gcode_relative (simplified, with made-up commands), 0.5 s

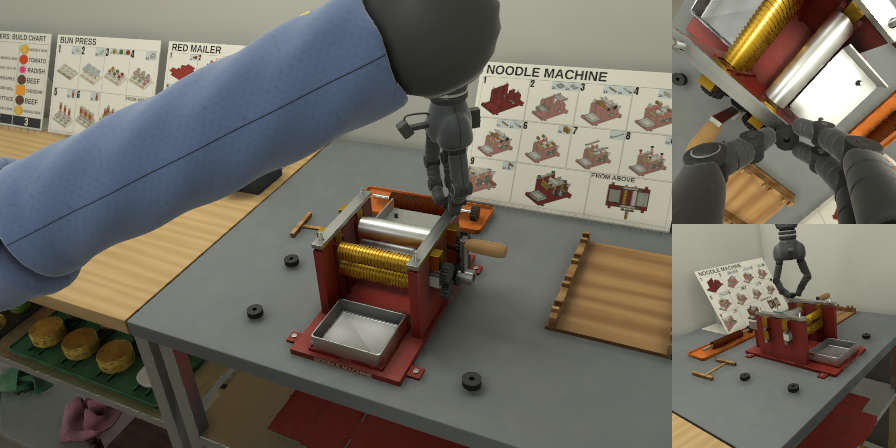R 468 -873 186, 0 -1 -100, 99 10 0, 17, tips 0 -20 176, 15 19 177, -15 20 178. Base. Camera -506 -666 760, 85 -1 -52, -7 -99 -11

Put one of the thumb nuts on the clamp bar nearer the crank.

G91 G1 X1.0 Y1.5 Z-1.3 A0.1 B0.0 C-48.0 S2.2
M100 (thumb) 0.0 1.2 -0.4
M100 (index) 0.0 -1.5 0.1
M100 (middle) 0.0 -0.6 -0.7
